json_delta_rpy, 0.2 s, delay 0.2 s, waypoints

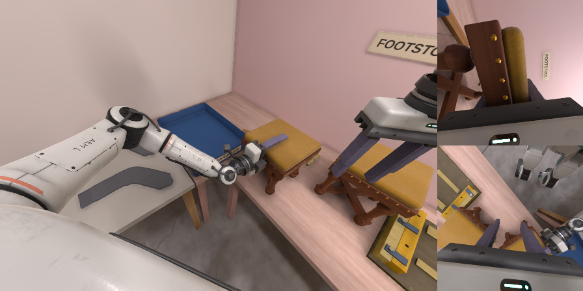R 421 -199 1038, 0 0 -100, -11 99 0, 58. L 598 -65 919, 79 -61 0, 0 0 100, 58. Base. Camera 147 27 1315, 66 23 -72, 33 -94 0

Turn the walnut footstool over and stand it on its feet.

{"right": {"position": {"x": 0.7, "y": 0.4, "z": -0.3}}, "left": {"rotation": {"roll": -0.9, "pitch": 0.1, "yaw": 0.0}, "grip": 0.75}, "base": {"forward": 0.1, "left": 0.1, "turn_left": 0.0}}
